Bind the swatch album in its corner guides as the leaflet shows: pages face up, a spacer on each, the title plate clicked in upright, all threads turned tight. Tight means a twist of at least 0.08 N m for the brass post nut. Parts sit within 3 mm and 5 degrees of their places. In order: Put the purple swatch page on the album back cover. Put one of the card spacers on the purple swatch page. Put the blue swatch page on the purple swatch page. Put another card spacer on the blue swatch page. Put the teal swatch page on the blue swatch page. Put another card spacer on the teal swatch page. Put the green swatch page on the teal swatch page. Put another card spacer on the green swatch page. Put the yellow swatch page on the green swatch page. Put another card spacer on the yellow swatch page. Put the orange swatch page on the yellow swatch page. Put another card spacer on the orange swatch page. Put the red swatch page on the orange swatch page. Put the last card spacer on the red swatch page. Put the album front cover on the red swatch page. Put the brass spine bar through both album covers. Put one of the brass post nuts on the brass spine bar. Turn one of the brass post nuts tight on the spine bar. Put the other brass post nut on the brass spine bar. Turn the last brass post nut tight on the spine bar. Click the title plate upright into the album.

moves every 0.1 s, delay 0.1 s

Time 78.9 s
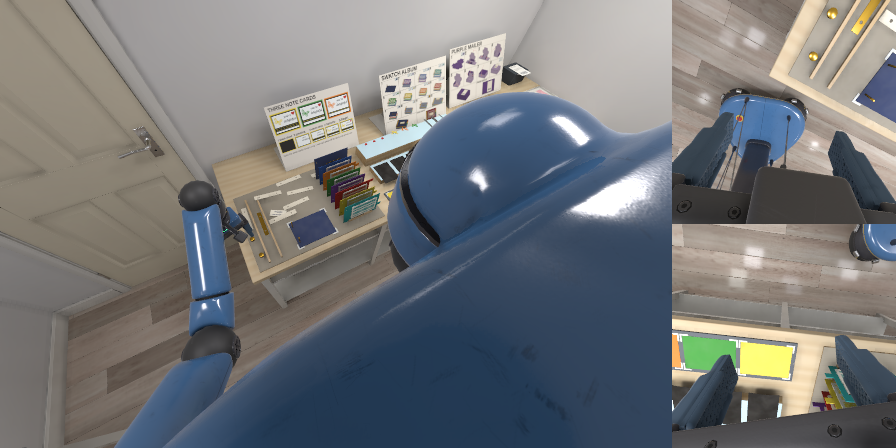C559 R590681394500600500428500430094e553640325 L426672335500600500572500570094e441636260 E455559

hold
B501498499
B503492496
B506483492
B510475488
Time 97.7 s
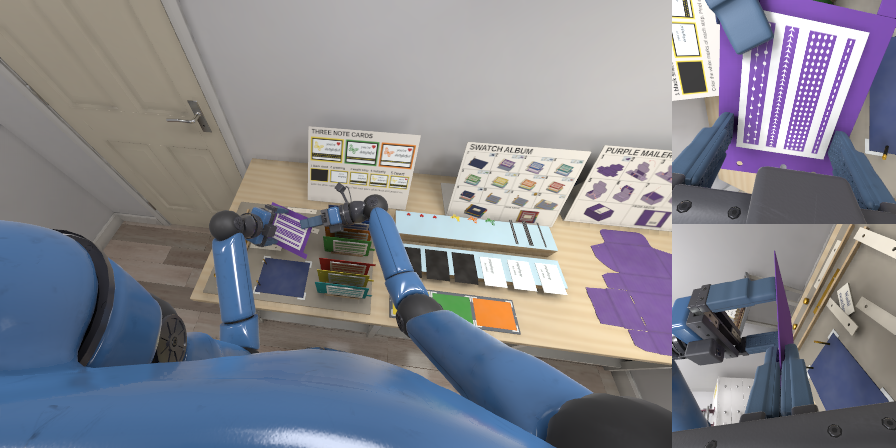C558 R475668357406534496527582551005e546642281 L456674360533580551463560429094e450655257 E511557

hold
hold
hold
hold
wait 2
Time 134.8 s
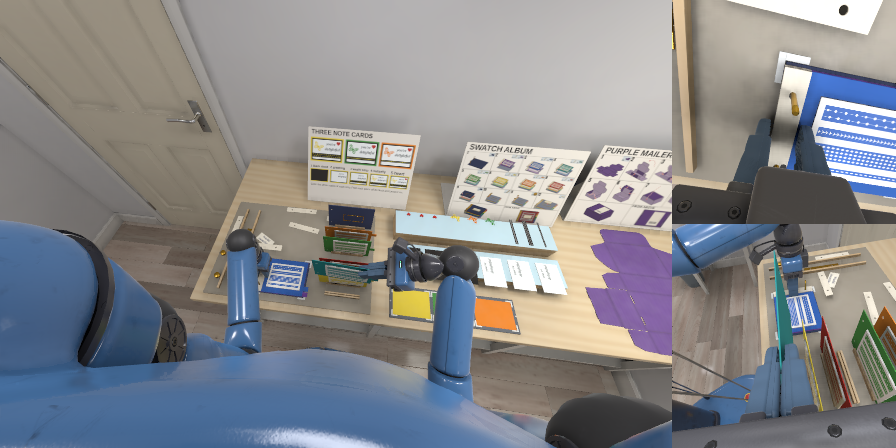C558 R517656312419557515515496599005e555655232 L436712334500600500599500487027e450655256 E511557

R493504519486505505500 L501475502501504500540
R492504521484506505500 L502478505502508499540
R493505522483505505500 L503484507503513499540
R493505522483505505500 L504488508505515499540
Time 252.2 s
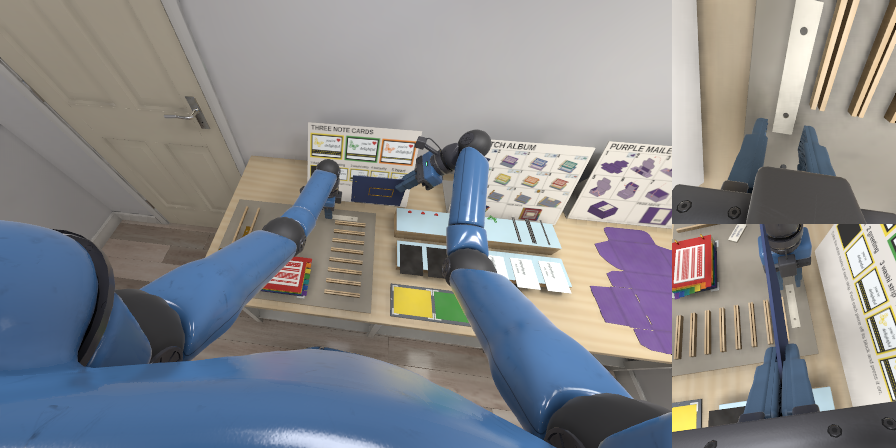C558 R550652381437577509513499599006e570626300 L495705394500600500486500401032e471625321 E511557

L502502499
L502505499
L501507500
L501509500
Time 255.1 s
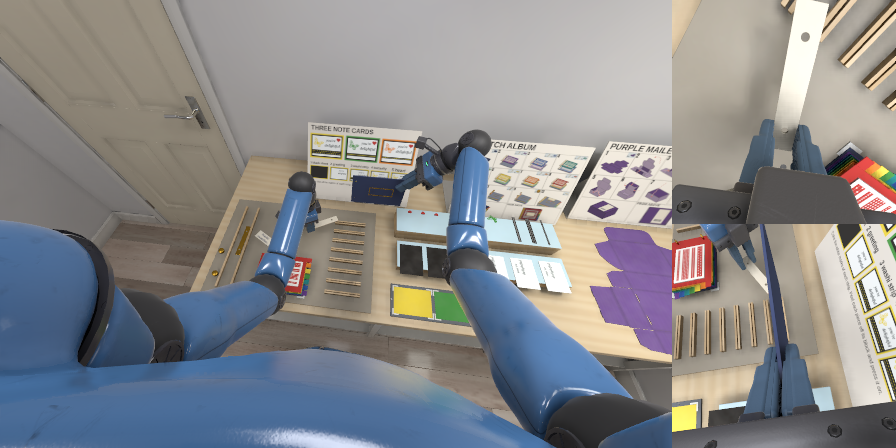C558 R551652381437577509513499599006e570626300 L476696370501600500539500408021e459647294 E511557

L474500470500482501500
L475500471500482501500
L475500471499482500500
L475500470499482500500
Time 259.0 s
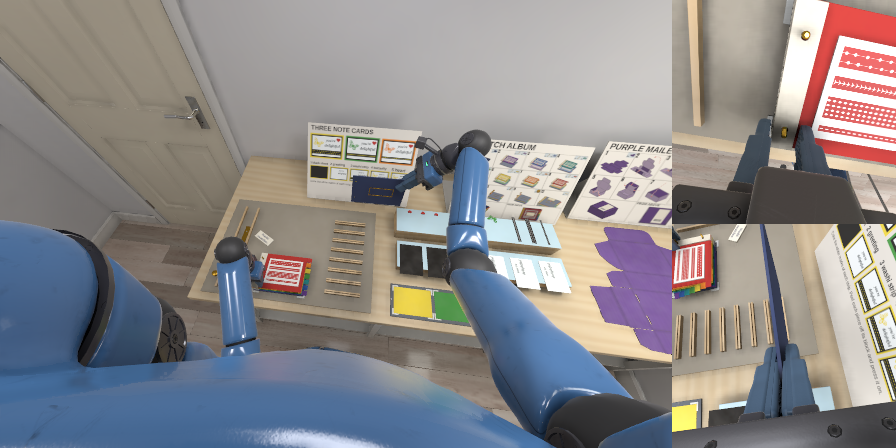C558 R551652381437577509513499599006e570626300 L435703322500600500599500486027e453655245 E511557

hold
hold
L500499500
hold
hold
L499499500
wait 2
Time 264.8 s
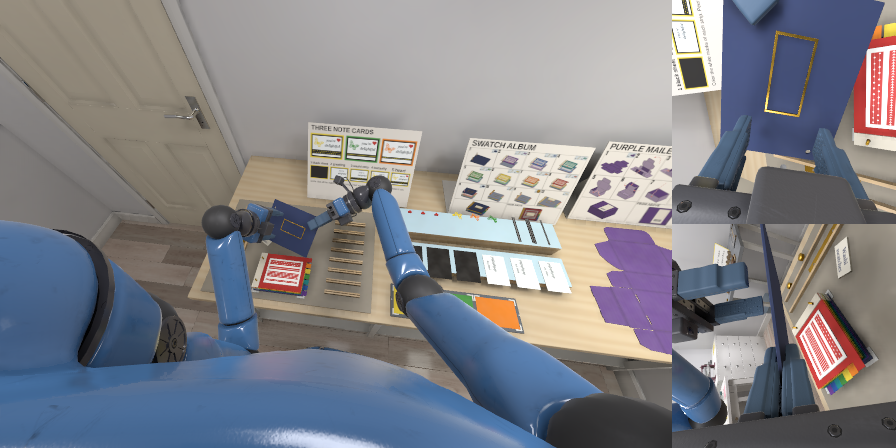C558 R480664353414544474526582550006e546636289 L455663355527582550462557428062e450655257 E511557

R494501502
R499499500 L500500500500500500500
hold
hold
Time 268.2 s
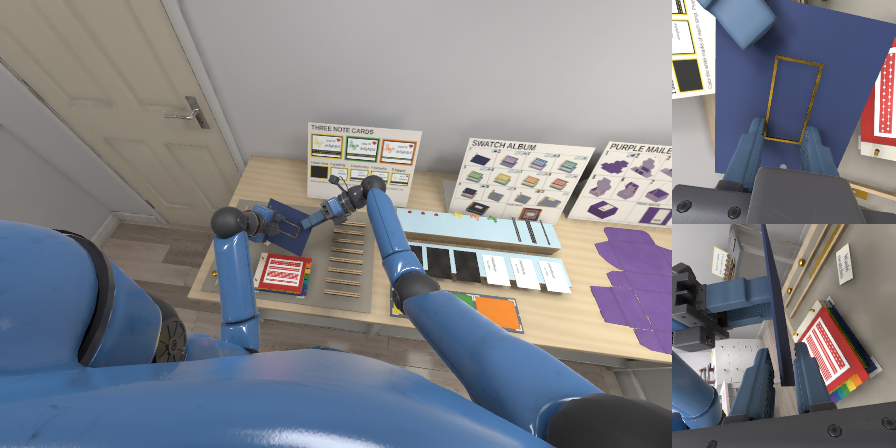C558 R478664354414544475527582550022e544635291 L457669358527582551462558428037e450655257 E511557

R530486510501500500500 L499510493494497501500
R536488513503502500500 L498517488490496502500
R538494515506504499500 L496522483487494503500
R539501517510507498500 L495525480485493504500
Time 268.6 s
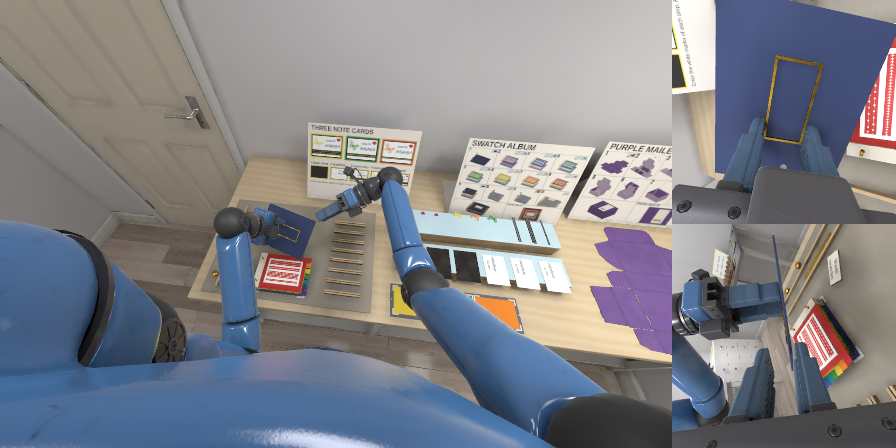C558 R491659359413544477528581552022e550634292 L456673355524586545463550422037e450655257 E511557

R540506518513509498500 L494524478484492504500
R542508518515510497500 L494522476484491504500
R543509517515510496500 L494521476484491505500
R543508515515509496500 L493519476485492506500
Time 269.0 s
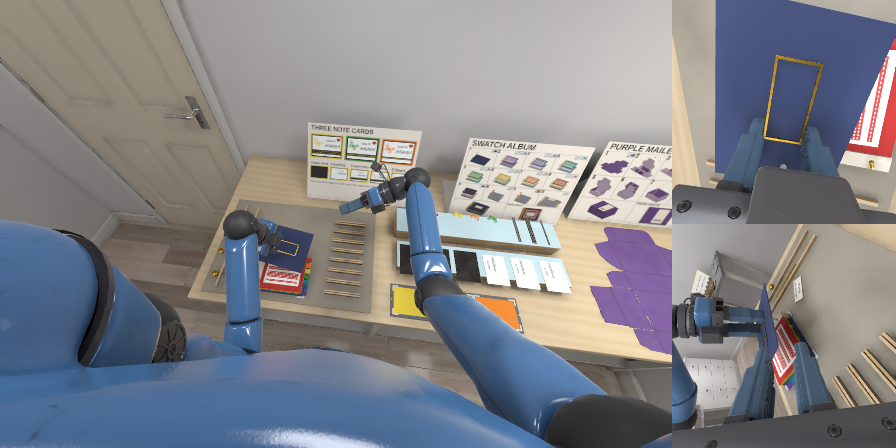C558 R509661366414550497538569561022e557638288 L453684345514596525472528408037e450655256 E511557

R544507513515509495500 L493517476486492506500
R545506511514510494500 L494516478488492506500
R546504510514510493500 L495516483490494505500
R547503507514510492500 L497514489494496503500
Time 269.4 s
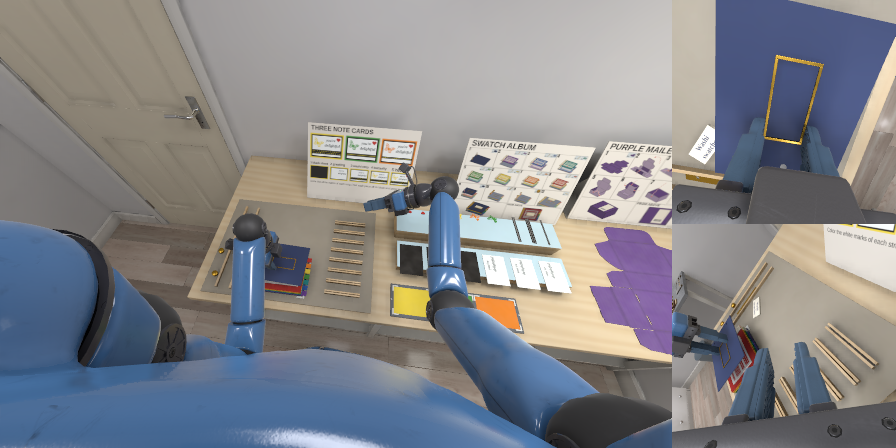C558 R529664372419555522552551568022e563642281 L450692335503600505483506402037e450655255 E511557

R547503505514509492500 L498510496497498501500
R547502503513509491500 L499506499
R548500501513509490500 L500503500
R543499499511508491500
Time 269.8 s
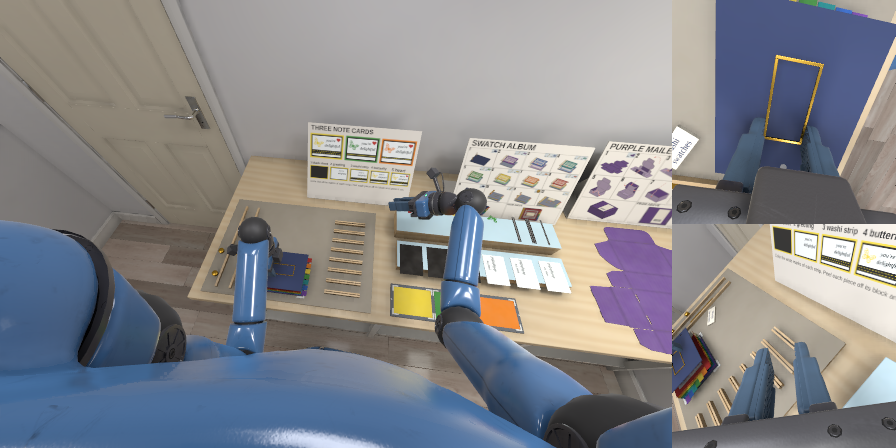C558 R550665375431557544567528568022e567646273 L449697332500600499486499401037e450655255 E511557

R535499498508507492500
R523499499506505495500
R510500499
hold
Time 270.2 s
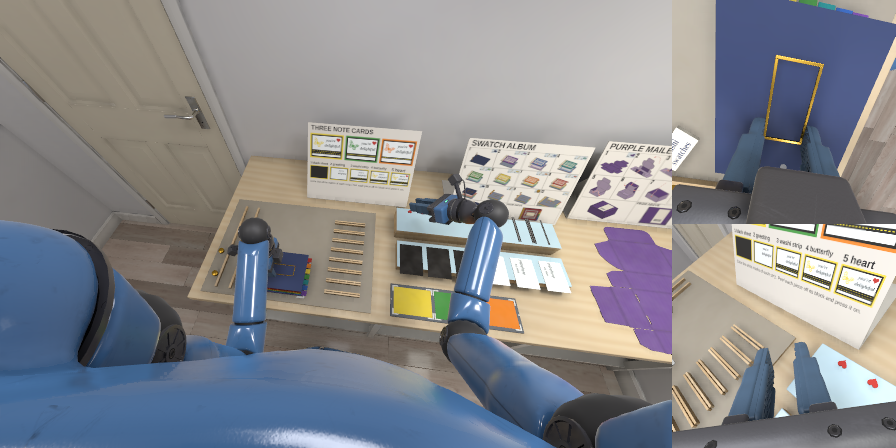C558 R566665374443558559576511564022e569648267 L449697332500600499486499401037e450655255 E511557

R500500501500500499500
hold
hold
hold
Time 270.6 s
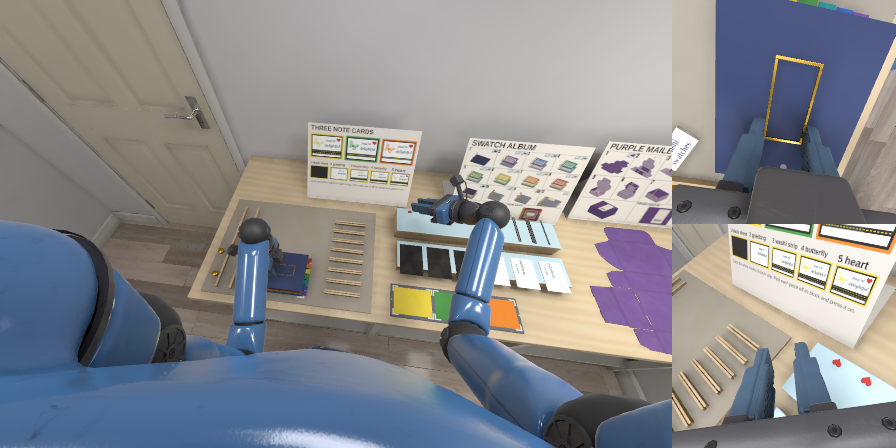C558 R567665374444558559577510563022e569648267 L449697332500600499486499401037e450655255 E511557

hold
L500500500501500500500
L499501500
L499503499
L500505499
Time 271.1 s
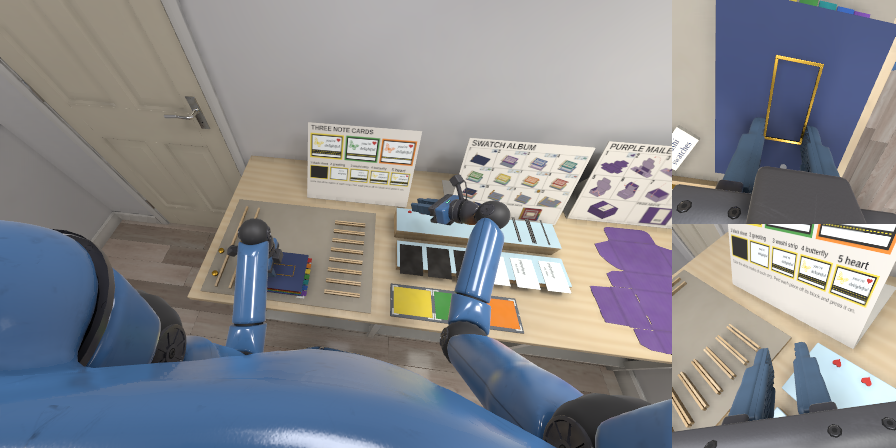C558 R567665374444558559577510563022e569648267 L449698332500600500486500401037e450655254 E511557

L500506500
L500506500
L500506500
L500504500
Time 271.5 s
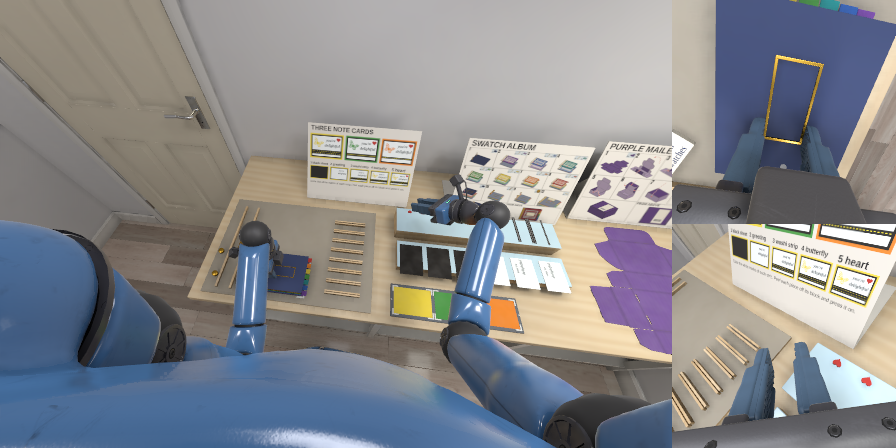C558 R567665374444558559577510563022e569648267 L449701332500600500486500401037e450655253 E511557

L500501500500500500513
L500501500
hold
hold
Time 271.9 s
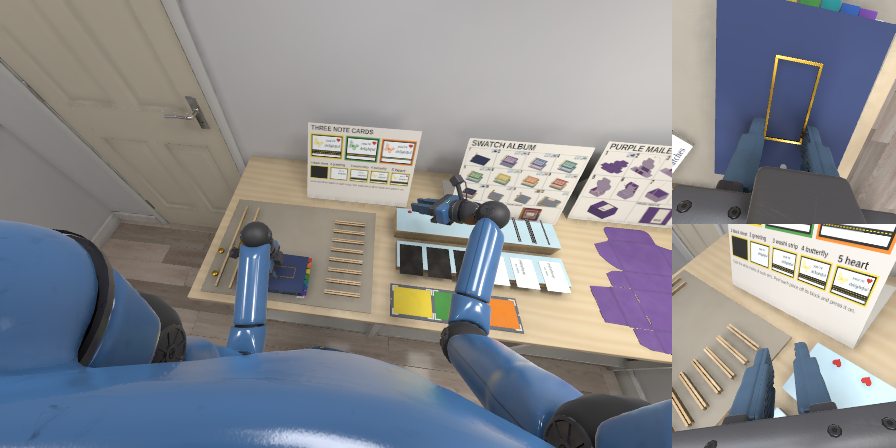C558 R567665374444558559577510563022e569648267 L449701332499600500486500401037e450655254 E511557

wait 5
L500502500
L500503500
L500504500
L500504499
hold
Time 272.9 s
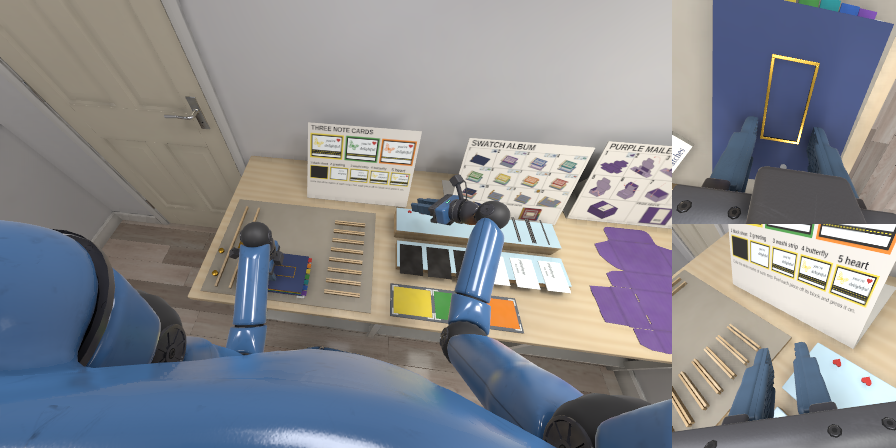C557 R567665374444558559577510563022e569648267 L449701332499600500486500401050e450655254 E511557

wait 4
L500503499
L500502499
hold
hold
L500503499
hold
L500504499
L500505498
hold
hold
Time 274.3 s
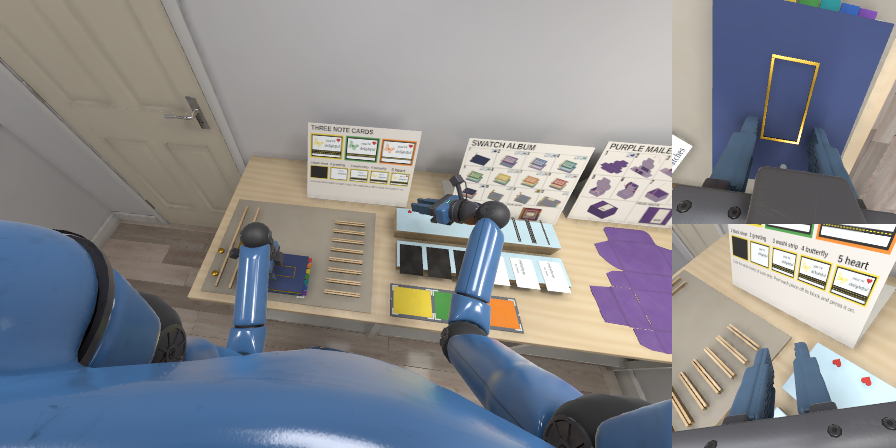C557 R567665374444558559577510563022e569648267 L449701332499600500486500401050e450655253 E511557

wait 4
L500504498
L500503498
hold
hold
L500504498
hold
L499505498
L499506498
L499506497
R499500500
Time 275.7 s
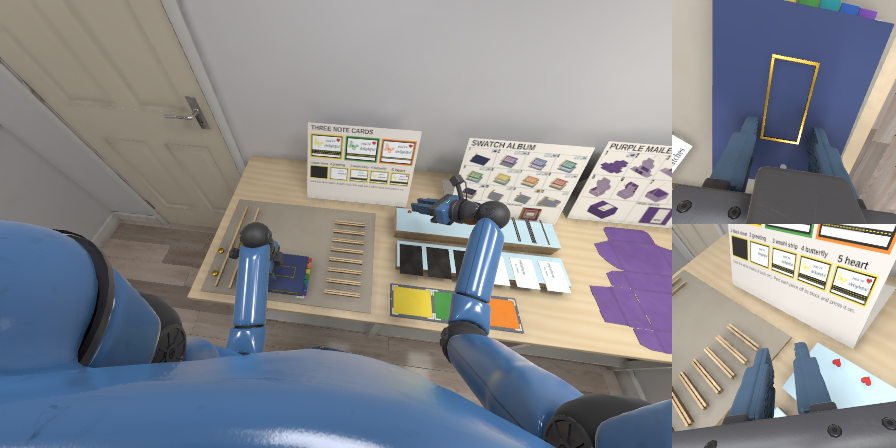C557 R567665374444558559577510563022e569648267 L449701332499600500486500401050e450655253 E511557

hold
hold
hold
hold
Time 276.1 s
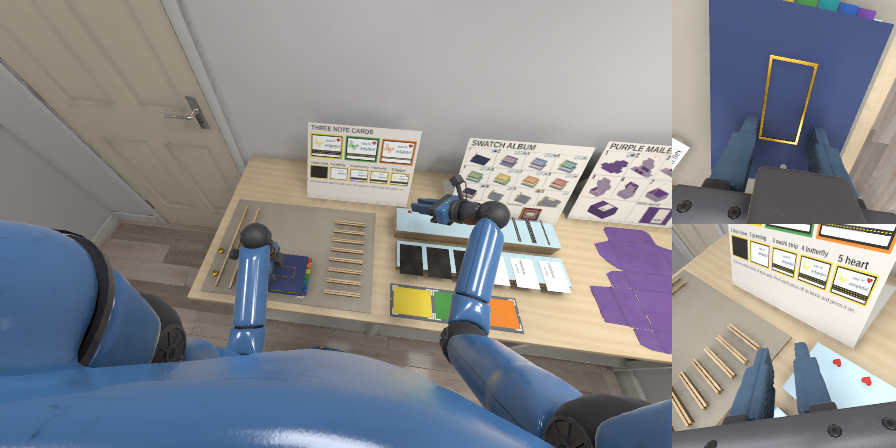C558 R567665374444558559577510563022e569648267 L449702332500600500486500401050e450655253 E511557

L499503499
L499502499
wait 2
L499498500500499500500
L498494502500497500480
L495492508500493500500
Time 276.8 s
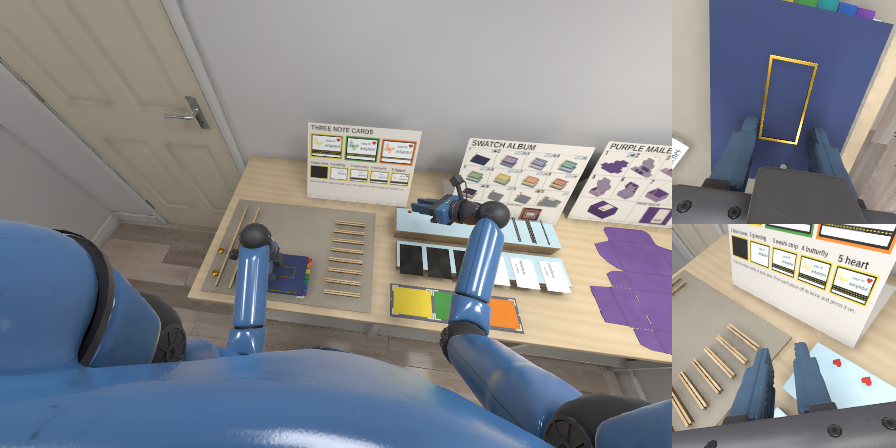C558 R567665374444558559577510563022e569648267 L449702332500600500487500401050e450655253 E511557

L491492514500489501500
L489495519500485501500
L487498522500483500500
L486500522500482500500
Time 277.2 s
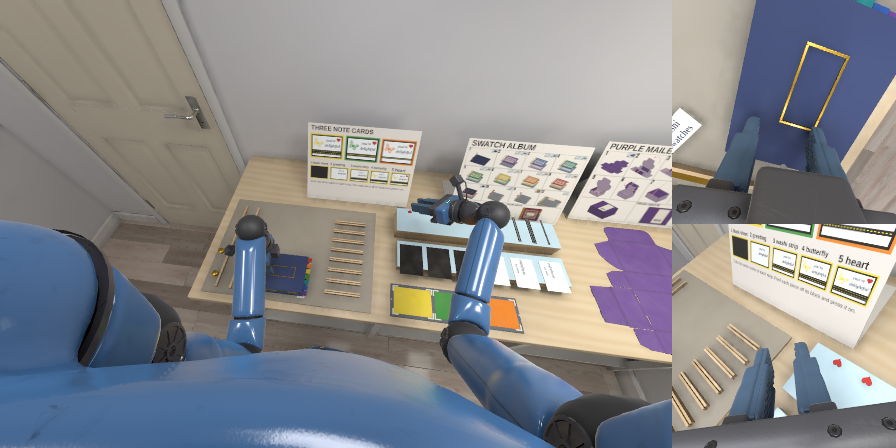C558 R567665374444558559577510563022e569648267 L445699337499600500503500400039e450655259 E511557

L486500522501481500500
L486500522501482500500
L486500522500482500500
L487500522500482500500
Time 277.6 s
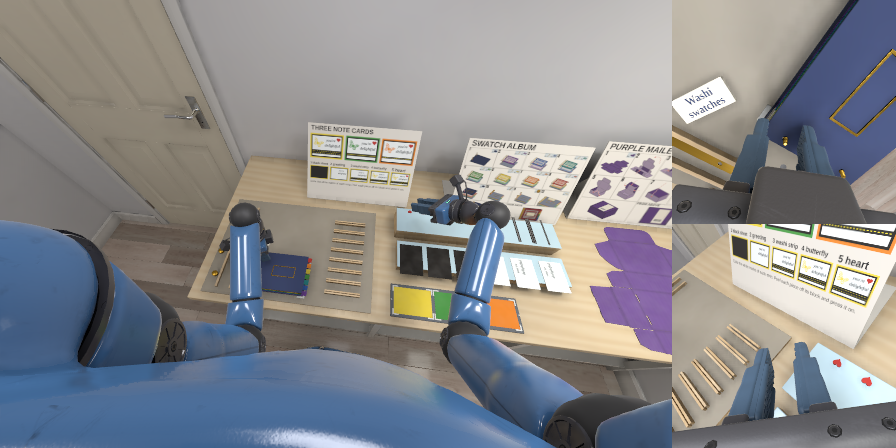C558 R567665374444558559577510563022e569648267 L439699347500600500531500405030e449654269 E511557

L487500522500481500500
L487500522500481501500
L486499522500482501500
L486499522501482500500
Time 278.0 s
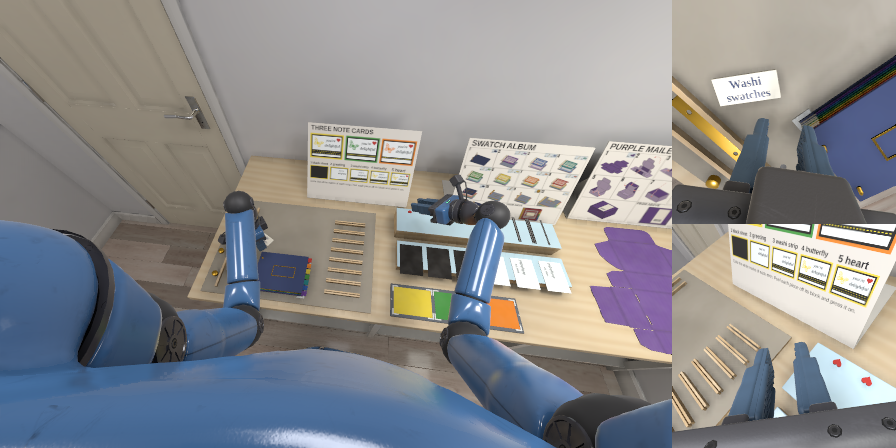C558 R567665374444558559577510563022e569648267 L433699359499600500560500420030e446651282 E511557

L486500522501482500500
L486500522500482500500
L486499522500482500500
L487500522500482500500
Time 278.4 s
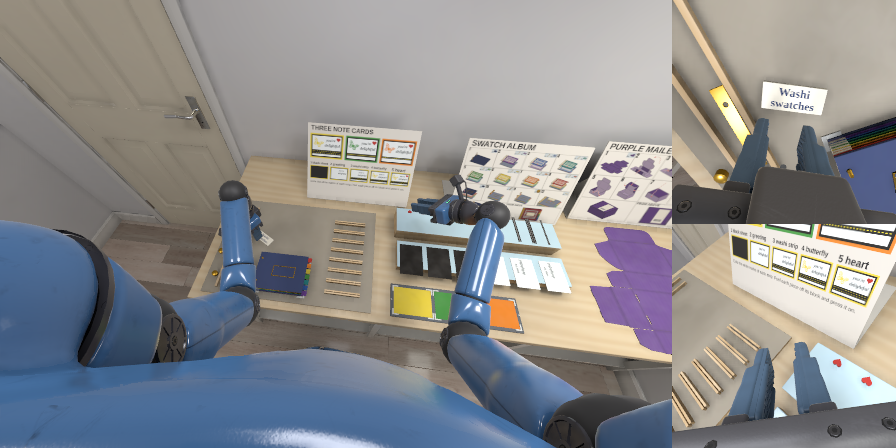C558 R567665374444558559577510563022e569648267 L427699367500600500578500437030e443649290 E511557

L487500522500482500500
L486500522501482501500
L486502522501482501500
L488508520500483500500
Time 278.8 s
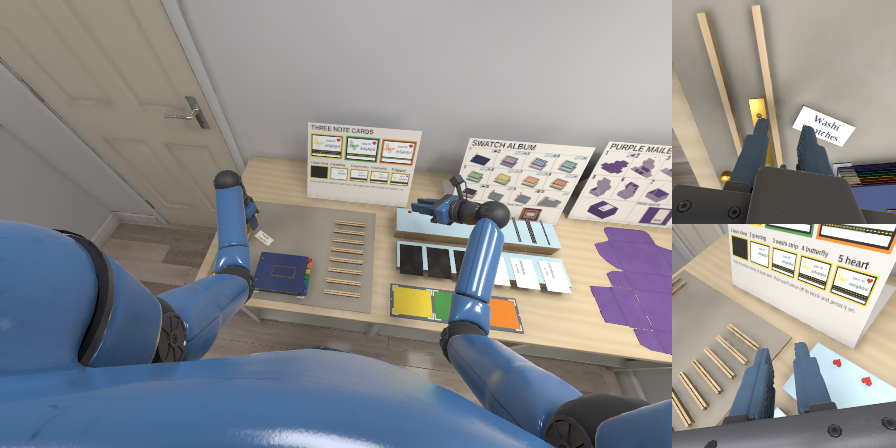C558 R567665374444558559577510563022e569648267 L420699379499600500594500465030e439642302 E511557

L489513518500485500500
L492513514501489500500
L495511509501492500500
L497506504
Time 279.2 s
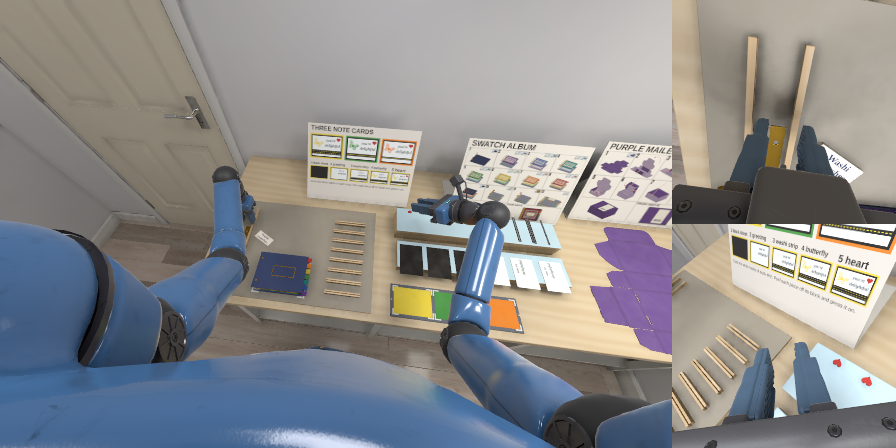C558 R567665374444558559577510563022e569648267 L417704385500600499599500483030e437638309 E511557

hold
hold
hold
hold
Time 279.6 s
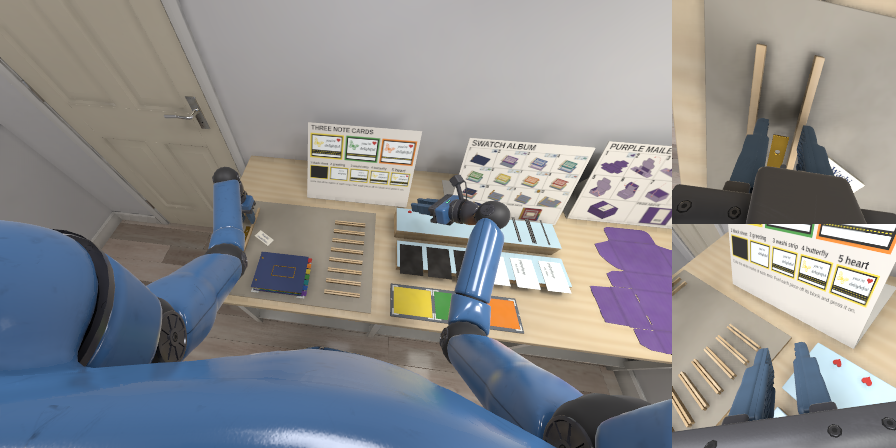C558 R567665374444558559577510563022e569648267 L416706387500600500599500487030e436637310 E511557

L500500500500500500470
hold
L500500500
L501500500500501500500
L501501501
